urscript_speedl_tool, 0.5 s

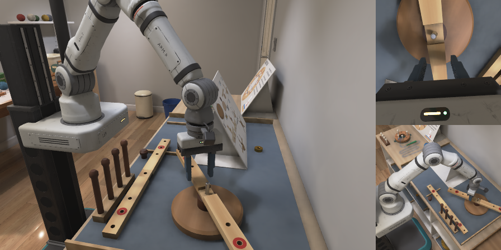R 30 381 557, 1 100 -4, -96 0 -28, 51. Base. Camera 480, 0 39 92, 100 1 0

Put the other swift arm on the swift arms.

speedl(in_tool([-0.133, 0.050, -0.078, -0.03, 0.40, 0.27]), a=5)
rq_move(136)
set_base([0.000, 0.000, 0.000])
